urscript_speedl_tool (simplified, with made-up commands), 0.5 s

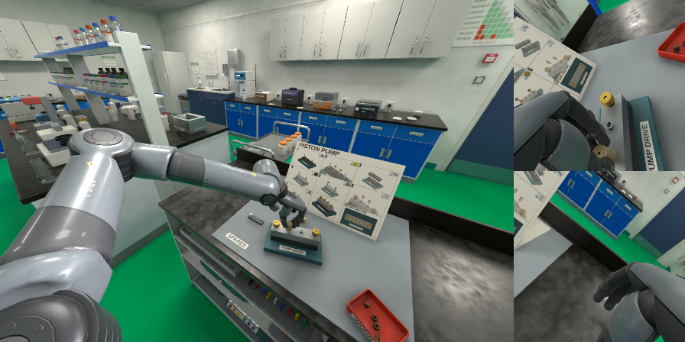R 555 360 146, -1 100 0, 59 0 80, 56, tips 17 11 124, 27 83 125, 6 83 124, -16 83 121. L 116 463 411, -8 100 -2, -98 -8 -20, 13, tips 17 -29 123, 24 -58 125, 6 -60 124, -13 -42 57. Base. Camera 582, 0 52 85, 100 0 0

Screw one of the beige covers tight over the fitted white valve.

right: speedl(in_tool([0.000, 0.000, 0.000, 0.00, 0.00, 0.00]), a=5)
right: rq_move(107)
right: set_thumb([0.000, 0.000, 0.000])
right: set_index([0.000, 0.000, 0.000])
right: set_middle([0.000, 0.000, 0.000])
right: set_ring([0.000, 0.000, 0.000])
left: speedl(in_tool([-0.001, 0.007, 0.005, -0.02, -0.14, 1.78]), a=5)
left: rq_move(255)
left: set_thumb([0.000, 0.000, 0.000])
left: set_index([0.000, 0.000, 0.000])
left: set_middle([0.000, 0.000, 0.000])
left: set_ring([0.000, 0.000, 0.000])
set_base([0.000, 0.000, 0.000])
